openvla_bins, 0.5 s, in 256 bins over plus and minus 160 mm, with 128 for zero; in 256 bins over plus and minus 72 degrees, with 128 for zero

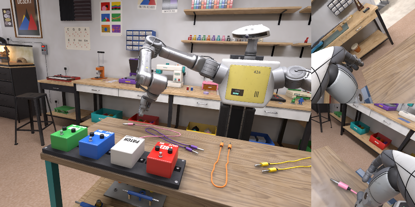R -86 60 951, -35 92 18, -11 -24 97, 11, tips 16 31 122, 18 71 124, 6 47 80, -10 44 71. L 763 -4 525, -5 96 26, 32 -23 92, 104, tips 9 10 133, 25 -112 135, 6 -113 135, -11 -113 131. Base. Camera 382, 5 -96 -26

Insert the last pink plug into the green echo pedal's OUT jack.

122 140 141 129 133 130 27 128 128 128 128 128 128 128 128 128 128 128 128 128 128 128 128 128 128 255 128 128 128 128 128 128 128 128 128 128 128 128 128 128 128
